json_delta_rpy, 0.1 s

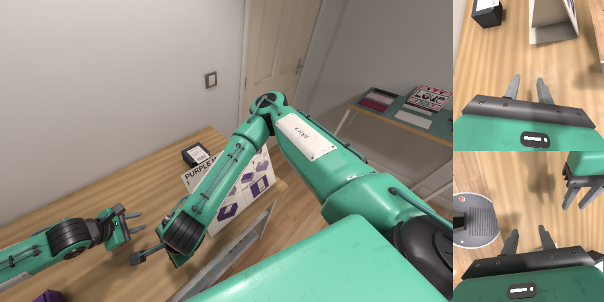R 349 67 173, 25 33 -91, 90 27 35, 44. L 484 149 146, 35 -51 -78, -93 -14 -33, 36. Base. Head -23 45. Camera 131 -30 748, 65 -28 -71, -39 -92 0

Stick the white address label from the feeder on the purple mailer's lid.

{"right": {"position": {"x": -1.7, "y": -7.7, "z": 11.8}, "rotation": {"roll": 1.5, "pitch": 2.9, "yaw": 2.5}}, "left": {"position": {"x": 17.3, "y": -20.0, "z": -0.7}, "rotation": {"roll": -0.8, "pitch": -4.1, "yaw": -0.4}}}
